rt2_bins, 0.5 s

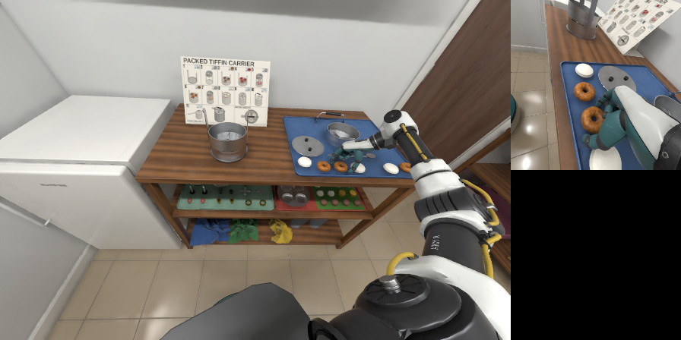R 418 -595 21, -12 23 -97, 89 45 0, 41, tips 15 8 124, 15 85 125, 6 43 74, -10 40 66, -22 39 59. Base. Head -25 40. Camera 135 -42 507, 60 -32 -73, -42 -91 5

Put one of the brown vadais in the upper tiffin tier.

0 129 128 129 128 128 128 164 128 132 128 128 124 128 128 128 128 128 128 128 128 128 128 128 128 128 128 128
